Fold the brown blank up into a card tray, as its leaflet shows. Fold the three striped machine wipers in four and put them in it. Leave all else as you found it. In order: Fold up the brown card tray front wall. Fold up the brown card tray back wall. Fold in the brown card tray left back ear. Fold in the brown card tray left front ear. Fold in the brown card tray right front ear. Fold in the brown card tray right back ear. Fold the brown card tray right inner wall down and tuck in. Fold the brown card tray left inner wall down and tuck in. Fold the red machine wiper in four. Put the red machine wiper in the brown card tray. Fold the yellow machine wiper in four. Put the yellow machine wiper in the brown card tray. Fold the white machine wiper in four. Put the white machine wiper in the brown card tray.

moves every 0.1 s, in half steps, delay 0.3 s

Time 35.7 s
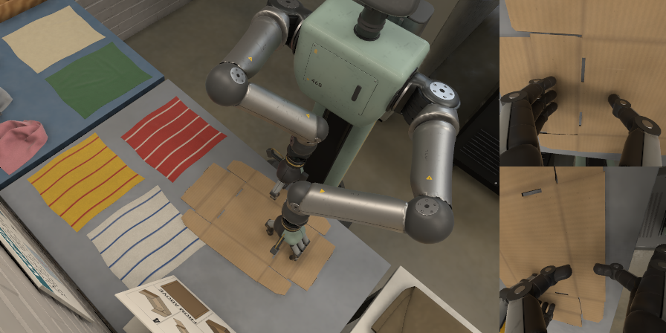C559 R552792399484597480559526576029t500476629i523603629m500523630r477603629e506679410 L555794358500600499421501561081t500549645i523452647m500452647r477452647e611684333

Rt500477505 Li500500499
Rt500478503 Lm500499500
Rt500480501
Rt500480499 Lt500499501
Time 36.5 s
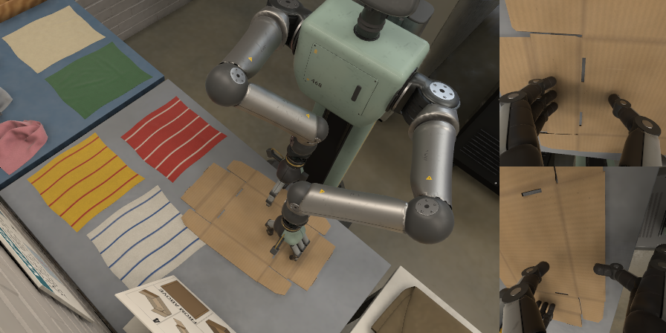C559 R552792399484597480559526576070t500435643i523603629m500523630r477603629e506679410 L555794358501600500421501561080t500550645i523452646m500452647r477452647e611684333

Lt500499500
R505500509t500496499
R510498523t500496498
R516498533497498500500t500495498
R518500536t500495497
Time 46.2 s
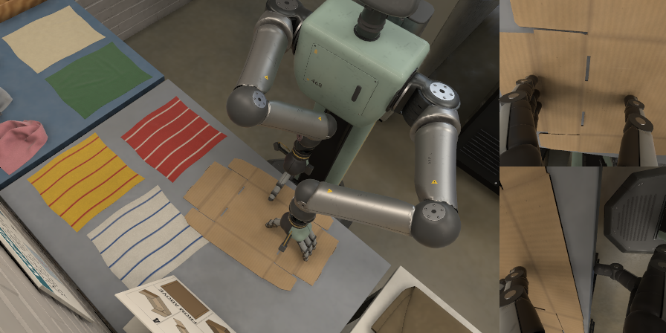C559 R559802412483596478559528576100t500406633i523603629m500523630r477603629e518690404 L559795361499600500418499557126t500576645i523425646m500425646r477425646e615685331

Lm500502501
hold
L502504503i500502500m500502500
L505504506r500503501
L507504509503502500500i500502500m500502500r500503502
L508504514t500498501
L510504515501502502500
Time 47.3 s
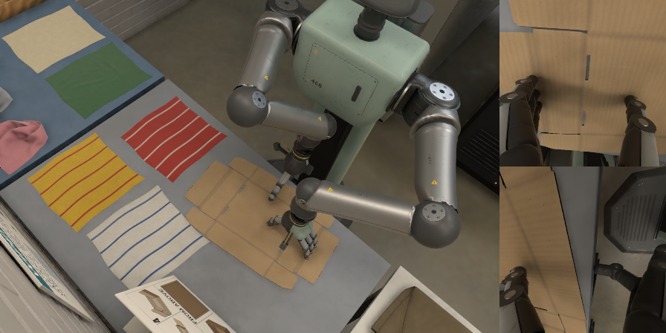C559 R559802412483596478559528576100t500406633i523603629m500523630r477603629e518690404 L560795363500600500418500558126t500576644i523426646m500426646r477426647e616685331

L512504516503504500500
L512506516r500502500
L511506514501502502500t500498501
L508504514
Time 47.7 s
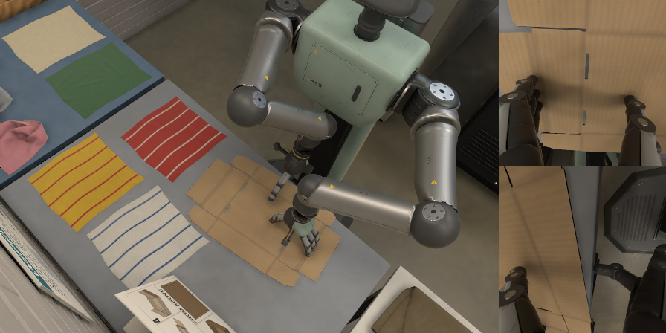C559 R559802412483596478559528576100t500406633i523603629m500523630r477603629e518690404 L562795365500600500420500559126t500576645i523426646m500426646r477426647e615685331

L507504512i500501501m500501501
hold
hold
hold
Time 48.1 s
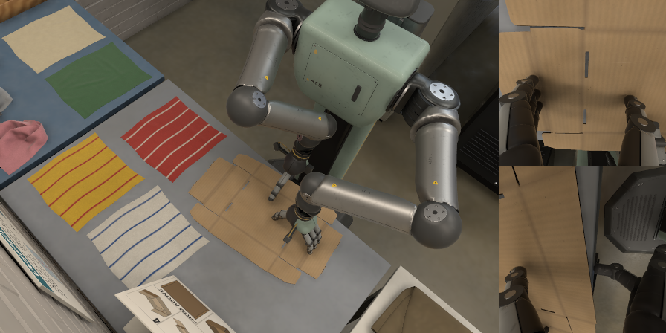C559 R559802412483596478559528576100t500406633i523603629m500523630r477603629e518690404 L564795368500600500421500561126t500576645i523426647m500426647r477427647e616686331

L504504505502502499500t500499501
L506506508
L507504509r500501501
L510504513m500501500
L510506513501502502500i500501500
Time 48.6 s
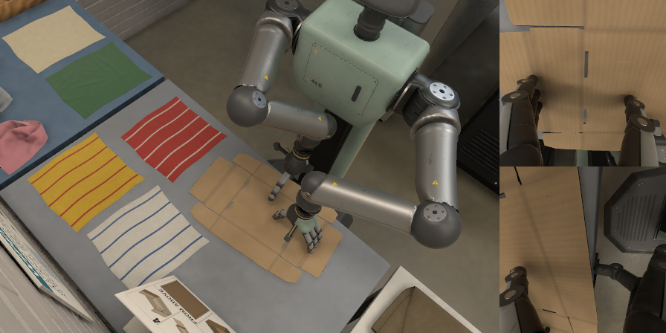C559 R559802412483596478559528576100t500406633i523603629m500523630r477603629e518690404 L565795368500600500421500561126t500575645i523426647m500426647r477427647e616686331

L511504514
L511504514502502499500r500501500
L510506515
L508504514500502500500t500499500
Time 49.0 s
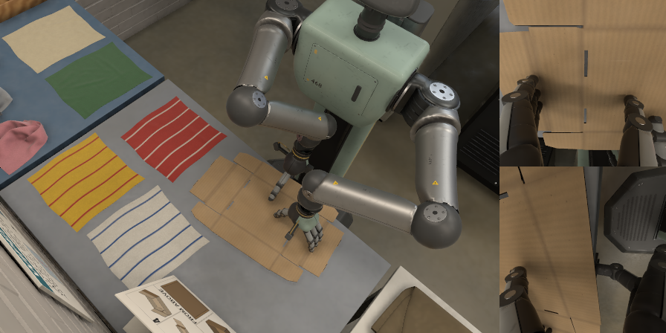C559 R559802412483596478559528576100t500406633i523603629m500523630r477603629e518690404 L566795370500600500421499562126t500576645i523426647m500426647r477426647e616686331

L509504511
L506504508
L505504506
Li500502500r500500501
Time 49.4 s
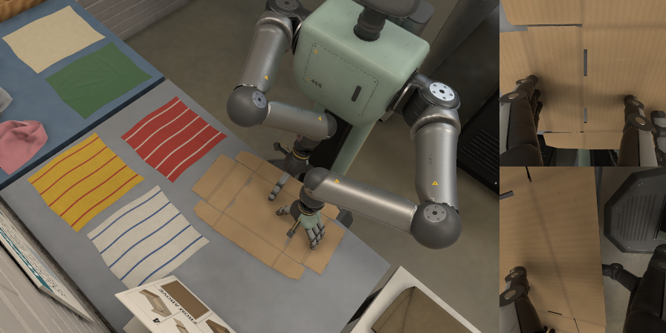C559 R559802412483596478559528576100t500406633i523603629m500523630r477603629e518690404 L567795372500600500422500563126t500576645i523426646m500426647r477427647e616686331

Lr500500501
Lr500500501
R498496504 Li500501501r500500499
R495492507 Lr500500499
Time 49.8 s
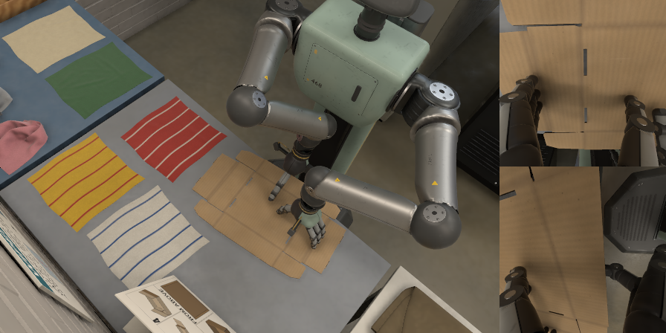C559 R559802412483596478559528576100t500406633i523603629m500523630r477603629e518690404 L568795372500600500422500563126t500576645i523426646m500426647r477426647e616686331

R495488507 Lt500498501
R498486504
R498484501
R497482500 L502506503
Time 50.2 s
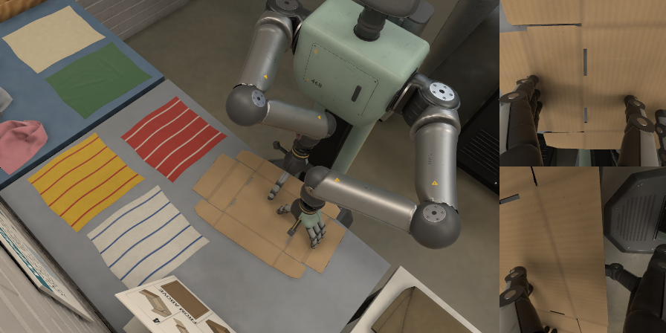C559 R558801412483596478559528576100t500406633i523603629m500523630r477603629e518689404 L568795372500600500422500563126t500576645i523427647m500426647r477426646e616686331

R497480500
R496480498 L502504503
R495482497
R495482497
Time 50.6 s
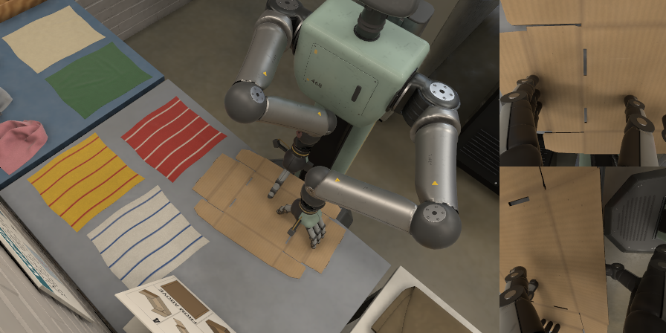C559 R558798412483596478559528576102t500406634i523603629m500525632r477603629e517687405 L568795372500600500422500563126t500576645i523426647m500426646r477426646e616686331

R496482495
R496484495t500500501 L504506505i500500501
R496488495 Li500499500r500500501
R498492497 L504506505i500500499
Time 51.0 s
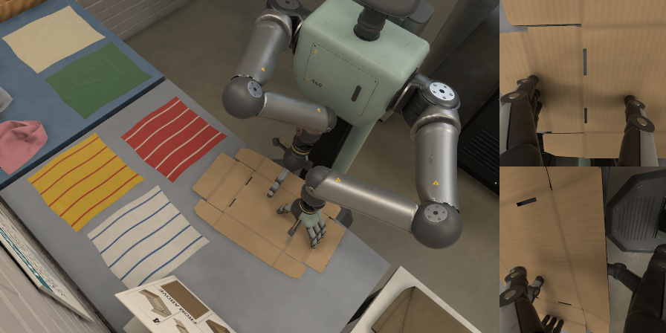C559 R557795411483596478559528576105t500406634i523603629m500528633r477603629e515684405 L568794372499600501422499563126t500576645i523427647m500426646r477426646e617686331

R499494498t500501500 L505506503r500501501
L505506503
hold
Rt500501500 L504504505
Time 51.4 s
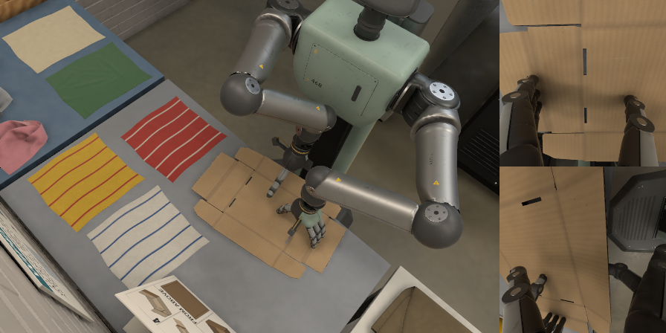C559 R556793410483596478559528576106t500406634i523603629m500529633r477603629e514682406 L567794372499600501422499563126t500576645i523426647m500426646r477426647e617686331

Lt500497501
hold
hold
R496492495 Lr500501500
R495486491
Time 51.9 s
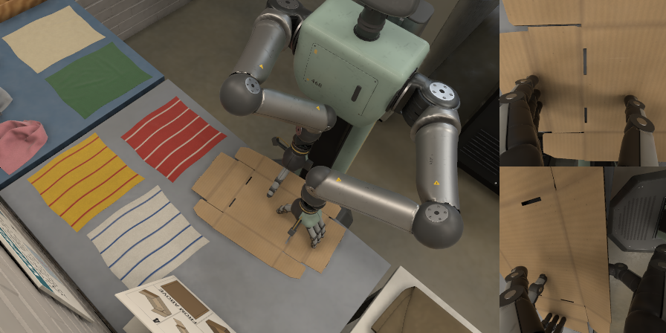C559 R556793410483596478559528576105t500407634i523603629m500529633r477603629e514682406 L568794372499600501422499562126t500576645i523427646m500426647r477426647e617686331

R493484488 L505506503i500500501
R493482485 Lr500501500
R491484482 L504506505
R488484481
R488486481
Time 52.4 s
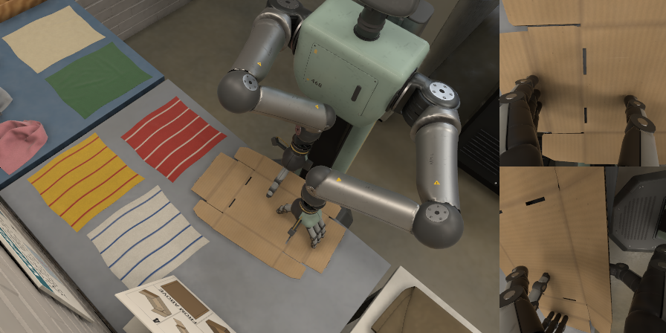C559 R556791409483596478559528576105t500408635i523603629m500531633r477603629e512680407 L567794372499600501422499562126t500576645i523426646m500426647r477426646e617686331

R488488481
R490488480
R490490480 Lr500503501
R490494480
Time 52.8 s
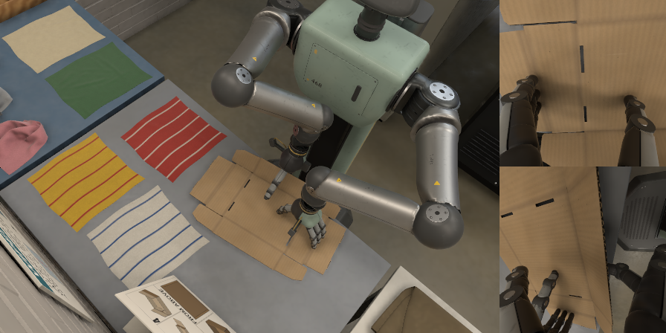C559 R553788406483596478559528576105t500408635i523603629m500531633r477603629e508677409 L568794372499600501422499562126t500575645i523426647m500426646r477425646e617686331

R490496480 Lt500499501
R488496481
R489498483 Li500501500
R494498489
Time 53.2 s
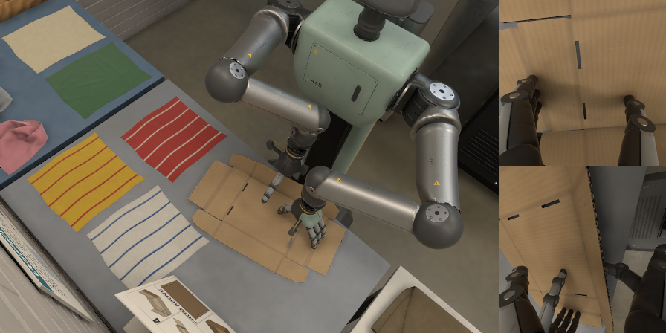C559 R551787402483596478558528576105t500408635i523603629m500531633r477603629e505676411 L568794372499600501422499563126t500575645i523426647m500426647r477426646e617686331

hold
Lt500499500r500502502
L504504505
hold
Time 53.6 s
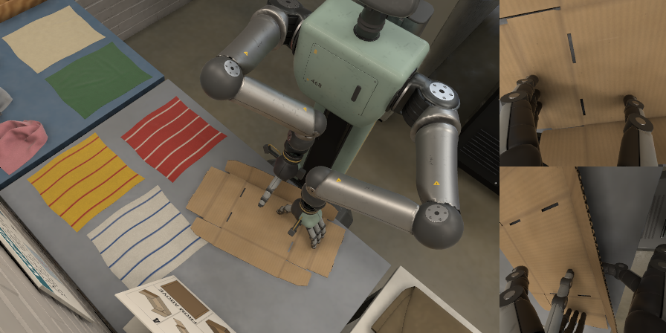C559 R549787399483596478559528576104t500408635i523603629m500530633r477603629e502676412 L568794372499600501422499563126t500575645i523426647m500426647r477426646e617686331

Lt500499500
Lt500500501m500501501
Lt500500501r500502500
hold
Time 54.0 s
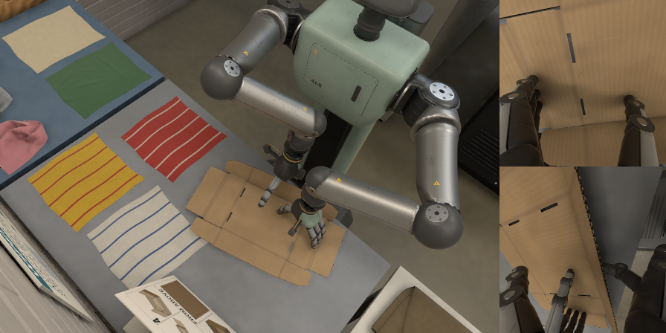C559 R549787399483596478559528576104t500408635i523603629m500530633r477603629e502676413 L568794372499600501422499563126t500575645i523426647m500426647r477426647e617686331

L502506506t500499500
R502498503t500514508m500504500 Li500499500
R510498515t500525510 L502504506t500500499r500501500
R515498529t500527509
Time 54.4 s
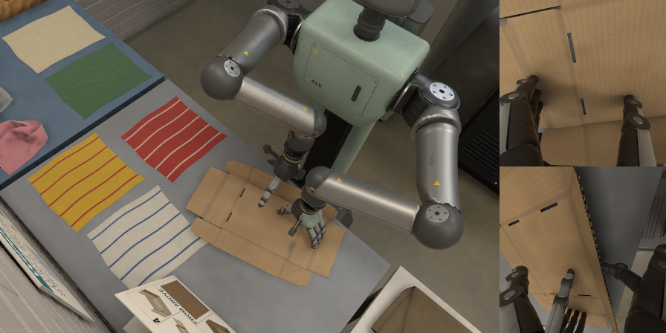C559 R549787399483596478559528576104t500408635i523603629m500530633r477603629e502676412 L568794372499600501422499563126t500576646i523427647m500427647r477427647e617686331

R517490538t500523505e515488493 Lm500501500
R514478537t500517502e523462497 L502504503
R504460525t500514501m500499500e516438510 Li500501500m500501499
R495448509502500499500t500513500e494436525 Lr500500501
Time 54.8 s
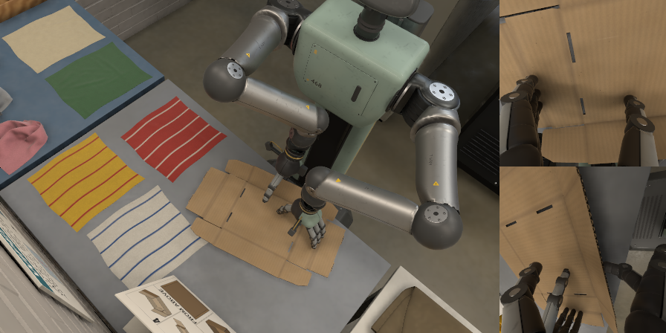C559 R550787402483596478559528576092t500426643i523603629m500535634r477603629e504676411 L568794372499600501422499563126t500575645i523426647m500426647r477427647e617686331

R487450500t500513500 L502504503r500500501
R478458494503498498500t500513496 Lr500499500
R470470488506492495500t500513492
R462482481509488495500t500511490 Lm500500501
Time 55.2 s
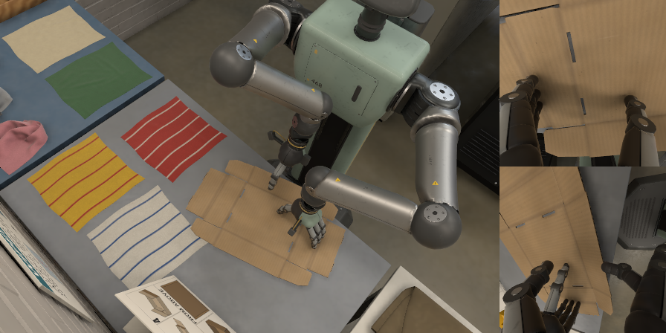C559 R551778406483596478559528576071t500446645i523603629m500534633r477603629e508665413 L568795372500600500422500563126t500576645i523426646m500427646r477427647e616686331

R452488474511488494500t500509489 L501506502
R445488465512488493500t500506492e426512558
R438490460512486493500t500502496e432518556 L502504503
R436492456511486494500t500501497 Lt500499501
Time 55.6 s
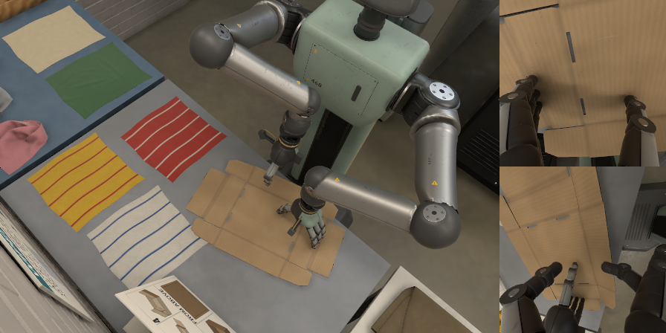C559 R544772403487598482555522581056t500461637i523603629m500534633r477603629e496660422 L568795372500600500422500563126t500576645i523426646m500426646r477426647e616686331

R440494453511488494500t500501498
R445496449511488494500t500503498
R452498449511490494500t500501502m500495498 Li500502501r500501500
R459498448511494494500t500507501i500498502m500485495r500498502
